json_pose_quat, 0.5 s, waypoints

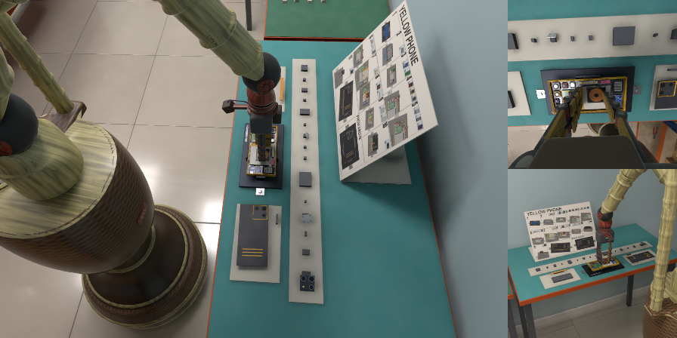R 509 217 52, 0 0 -100, 13 -99 0, 44. Base. Camera 612 -294 835, -13 49 -86, 98 19 -3
{"arm": {"position": [0.509, 0.217, 0.052], "rotation": [0.002, 0.998, 0.065, 0.001], "gripper": 0.044}, "base": [0.000, 0.000, 0.000]}

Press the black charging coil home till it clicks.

{"arm": {"position": [0.504, 0.236, 0.047], "rotation": [0.001, 0.998, 0.064, 0.000]}}
